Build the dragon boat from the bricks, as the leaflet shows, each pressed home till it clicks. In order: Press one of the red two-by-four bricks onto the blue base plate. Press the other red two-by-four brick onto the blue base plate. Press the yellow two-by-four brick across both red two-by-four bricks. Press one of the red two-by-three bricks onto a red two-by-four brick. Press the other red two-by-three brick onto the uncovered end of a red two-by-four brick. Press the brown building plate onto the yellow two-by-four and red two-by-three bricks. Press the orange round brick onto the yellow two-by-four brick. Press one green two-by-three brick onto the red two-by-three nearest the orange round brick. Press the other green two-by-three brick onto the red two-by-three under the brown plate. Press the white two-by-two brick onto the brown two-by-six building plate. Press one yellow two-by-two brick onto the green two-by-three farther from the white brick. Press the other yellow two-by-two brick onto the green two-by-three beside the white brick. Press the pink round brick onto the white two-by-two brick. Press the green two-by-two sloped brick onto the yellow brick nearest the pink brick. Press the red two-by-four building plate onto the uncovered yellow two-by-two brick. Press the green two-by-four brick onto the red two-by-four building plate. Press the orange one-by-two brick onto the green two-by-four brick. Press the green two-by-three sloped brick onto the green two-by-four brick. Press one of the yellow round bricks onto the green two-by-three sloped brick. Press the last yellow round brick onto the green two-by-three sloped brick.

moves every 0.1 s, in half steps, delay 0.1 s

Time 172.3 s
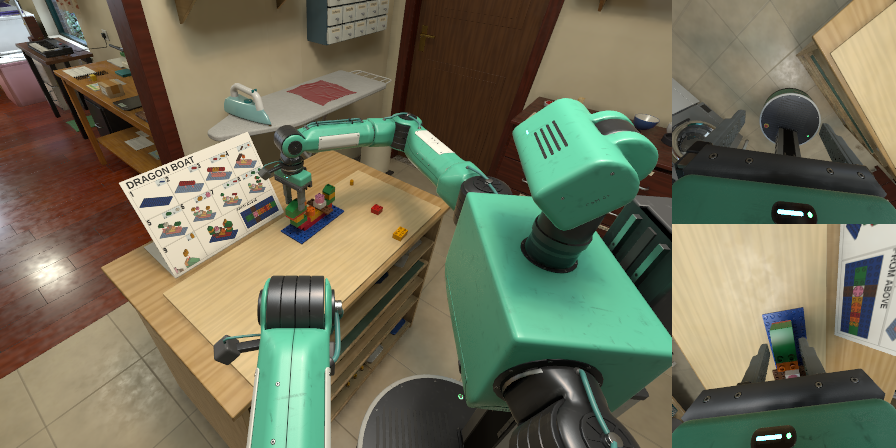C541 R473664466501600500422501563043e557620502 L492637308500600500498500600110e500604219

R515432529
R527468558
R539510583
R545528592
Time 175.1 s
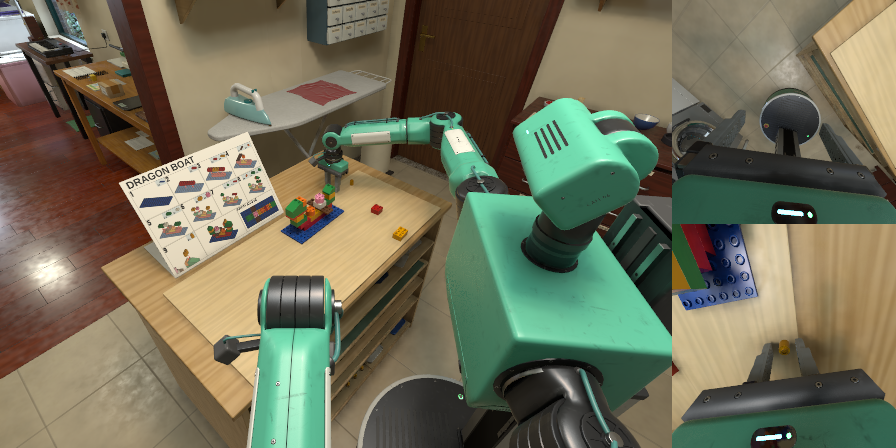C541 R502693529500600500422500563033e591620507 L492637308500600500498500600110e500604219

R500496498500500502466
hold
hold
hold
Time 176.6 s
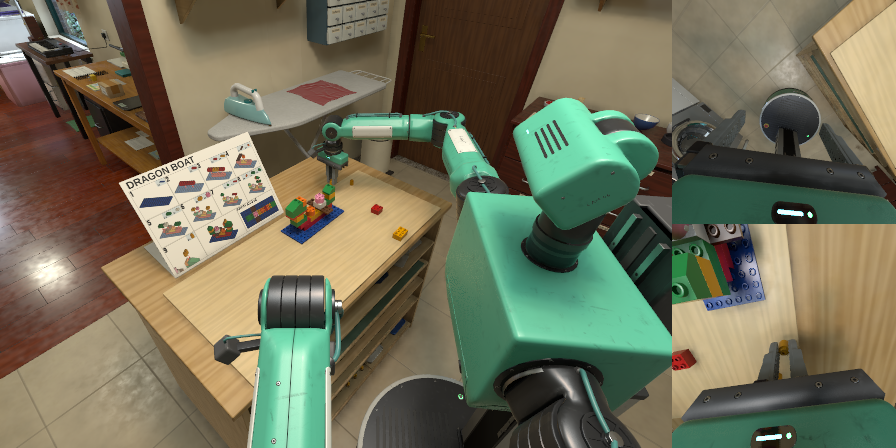C541 R501684527499600500422500563014e592619507 L492637308500600500498500600110e500604219

R471432429500500498500
R467446420
R466456414
R465462409
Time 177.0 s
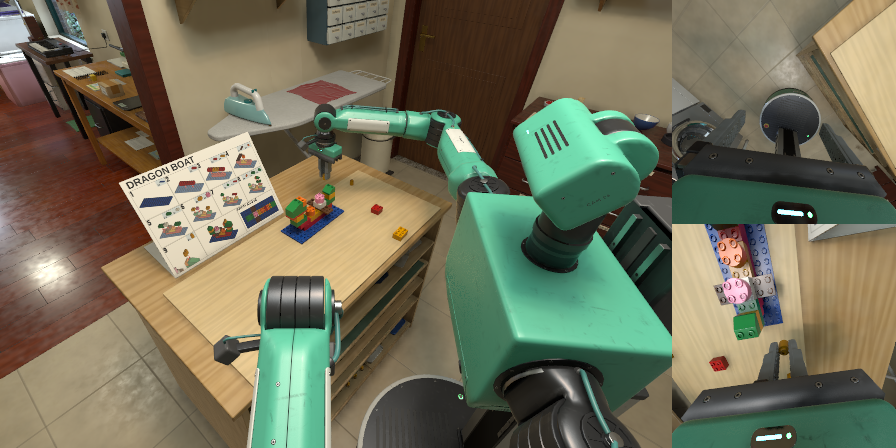C541 R494668510500600501422500563014e588619507 L492637308500600500498500600110e500604219

R465464408
R465466408
R465470408e440498494
R464468405e436494493
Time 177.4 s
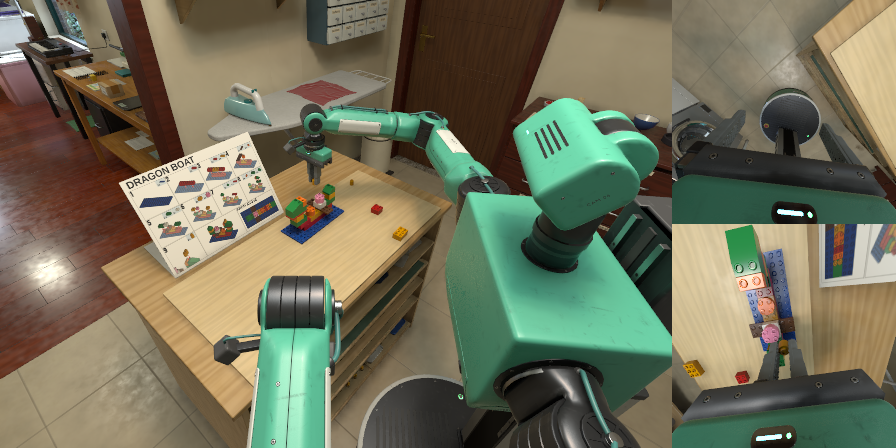C541 R486661490500600501422500563014e578621506 L492637308500600500498500600110e500604219

R465468408
R468476416
R472484427
R485504454
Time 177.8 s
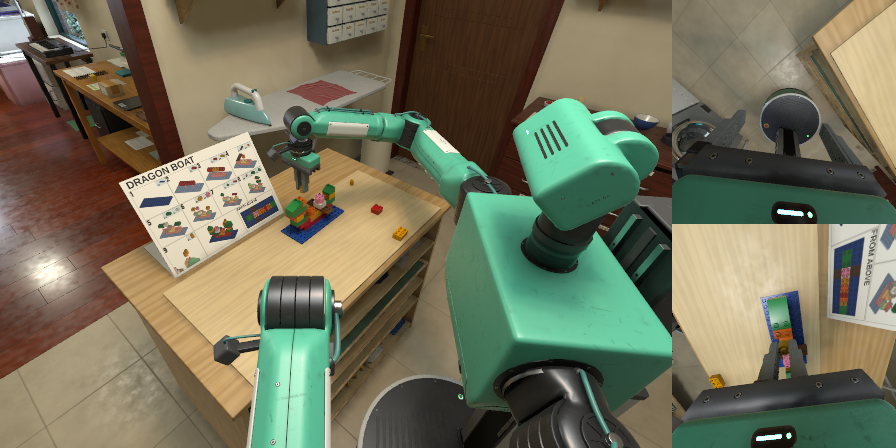C541 R477655471500600501422500563014e564620504 L492637308500600500498500600110e500604219

R494520478
R501522494
R502518498
R502512500
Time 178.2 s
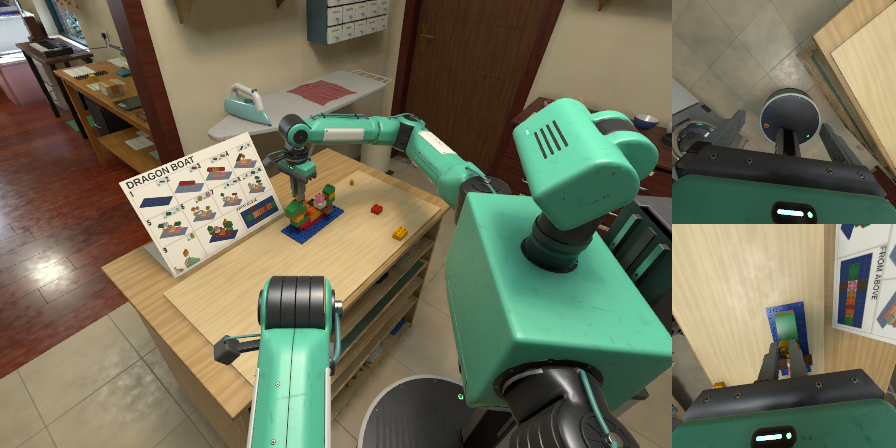C541 R476659466500600500422500563014e559621503 L492637308500600500499500600110e500604219

R502506498
R502502498
hold
hold
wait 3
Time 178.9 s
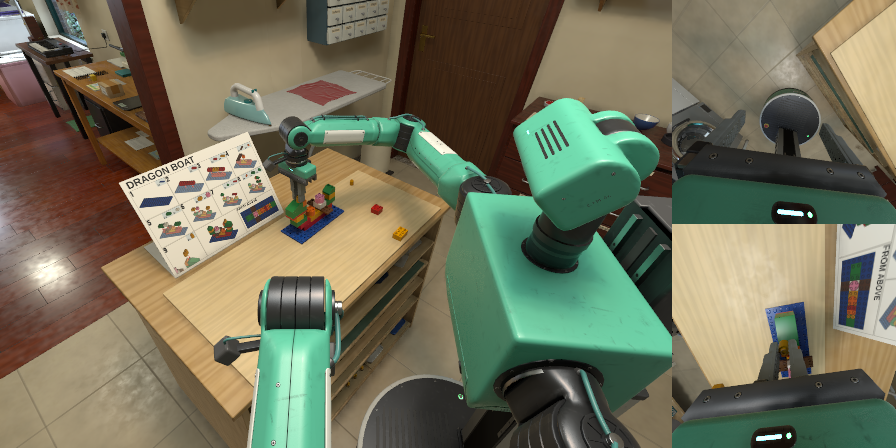C541 R476660466500600500422500563014e560621503 L492637308500600500498500600110e500604219

R504500501498500502500
hold
R505500503
hold
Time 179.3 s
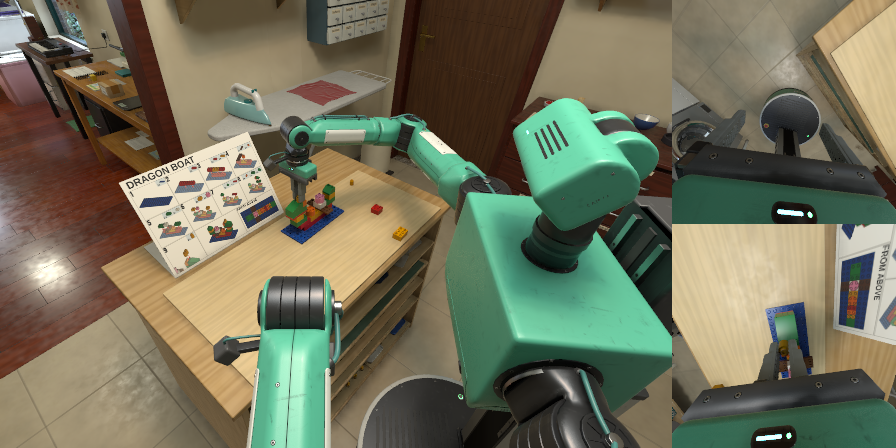C541 R476660467499600499422500563014e561621503 L492637308500600500498500600110e500604219

R504502501
R504506499
R502508498
R502508500
